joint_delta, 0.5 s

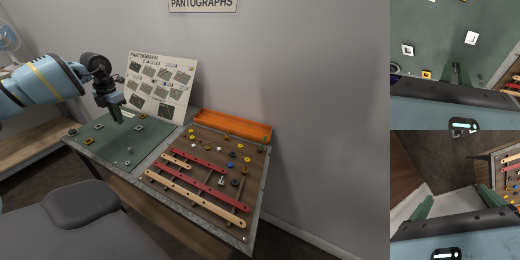R joints 153 48 -87 120 -59 101 -104, 384 -198 228, 0 0 -100, 0 100 0, 110. L joints 141 87 -100 92 -88 98 14, 430 579 80, 0 -1 -100, 13 -99 1, 15. Torso joints 329. Base. Head 34 39. Camera 210 48 414, 64 44 -63, 56 -83 0

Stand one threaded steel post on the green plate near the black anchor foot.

L476545538348459511284485 B500500500
